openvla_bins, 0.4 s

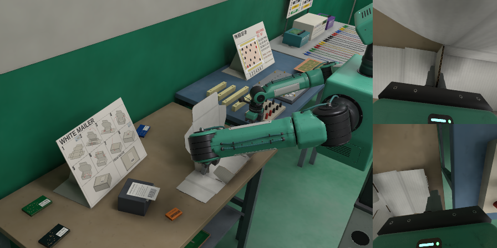R 334 34 2132, -9 86 51, 55 -38 74, 0. L 79 212 1846, -24 76 60, 57 -39 72, 3. Base. Camera 1152, 9 -85 -52

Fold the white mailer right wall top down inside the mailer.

119 137 118 91 112 147 0 128 128 128 128 128 128 10 128 128 128
